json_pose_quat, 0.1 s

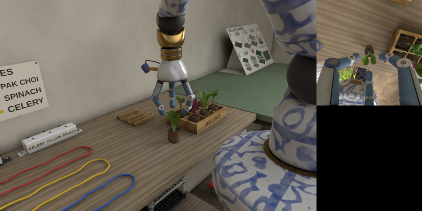R 412 12 913, 0 0 -100, -29 -96 0, 54, tips 0 -35 147, 30 18 147, -30 18 147. Base. Camera -25 502 1186, 66 -65 -37, -71 -70 -5
{"arm": {"position": [0.412, 0.012, 0.913], "rotation": [0.001, -0.989, 0.146, -0.002], "gripper": 0.054, "thumb": [0.000, -0.035, 0.147], "index": [0.030, 0.018, 0.147], "middle": [-0.030, 0.018, 0.147]}, "base": [0.000, 0.000, 0.000]}

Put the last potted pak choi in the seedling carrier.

{"arm": {"position": [0.413, 0.012, 0.877], "rotation": [0.001, -0.989, 0.146, -0.003], "middle": [-0.031, 0.018, 0.147]}}
